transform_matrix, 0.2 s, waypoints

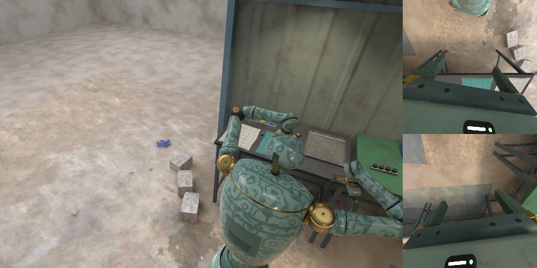R 383 -328 233, 13 -27 -96, 91 41 1, 110. L 404 80 314, 0 0 -100, 0 100 0, 110. Base. Camera -704 -222 1206, 62 51 -60, 64 -76 2
right matrix: -0.387 0.913 0.125 0.383 0.874 0.407 -0.267 -0.328 -0.295 0.006 -0.956 0.233; gripper: 0.110
left matrix: -1.000 0.001 0.000 0.404 0.001 1.000 -0.001 0.080 0.000 -0.001 -1.000 0.314; gripper: 0.110
base: 0.000 0.000 0.000

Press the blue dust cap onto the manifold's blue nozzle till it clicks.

right matrix: -0.387 0.913 0.128 0.383 0.874 0.407 -0.267 -0.328 -0.296 0.008 -0.955 0.233
base: 0.024 -0.001 0.036
